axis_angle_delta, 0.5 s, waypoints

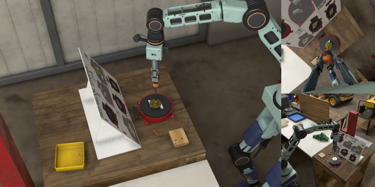R 565 -204 244, 0 0 -100, -43 -90 0, 32. Base. Camera 886 922 1434, -14 -65 -75, -97 26 -4

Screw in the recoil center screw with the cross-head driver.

position: -0.1 -0.1 0.1; rotation: -0.01 0.01 1.00 3.0; gripper: 2.3
base: 0.0 0.0 0.0
